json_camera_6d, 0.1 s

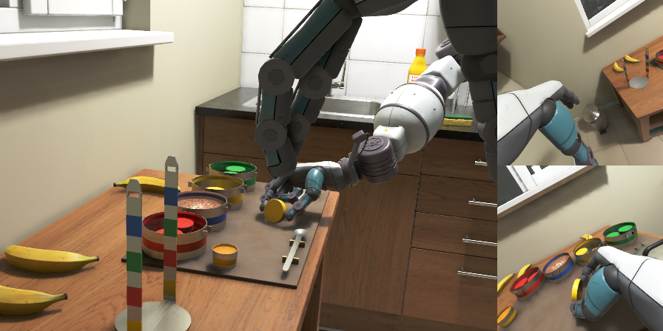R 65 93 1215, -58 66 -47, -75 -21 63, 28, tips 20 25 153, 22 91 155, 9 56 79. L 95 -9 366, -5 96 26, 99 7 -9, 119, tips 22 14 152, 30 -130 154, 6 -130 154. Base. Camera 447, 5 -96 -26
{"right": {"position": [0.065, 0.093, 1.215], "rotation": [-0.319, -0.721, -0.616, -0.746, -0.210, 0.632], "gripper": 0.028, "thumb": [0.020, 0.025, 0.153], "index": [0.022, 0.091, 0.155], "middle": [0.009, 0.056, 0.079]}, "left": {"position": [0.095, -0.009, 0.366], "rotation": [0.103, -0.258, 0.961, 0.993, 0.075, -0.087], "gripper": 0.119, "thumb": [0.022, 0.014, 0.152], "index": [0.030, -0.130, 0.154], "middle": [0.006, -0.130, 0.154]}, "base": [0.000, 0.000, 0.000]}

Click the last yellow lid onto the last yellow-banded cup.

{"right": {"position": [0.066, 0.096, 1.219], "rotation": [-0.334, -0.699, -0.632, -0.746, -0.214, 0.631], "gripper": 0.013, "thumb": [0.021, 0.036, 0.151], "index": [0.023, 0.080, 0.153], "middle": [0.009, 0.056, 0.079]}, "left": {"position": [0.095, -0.009, 0.366], "rotation": [0.103, -0.258, 0.961, 0.993, 0.074, -0.087], "gripper": 0.119, "thumb": [0.022, 0.014, 0.152], "index": [0.030, -0.130, 0.154], "middle": [0.006, -0.130, 0.154]}, "base": [0.000, 0.000, 0.000]}
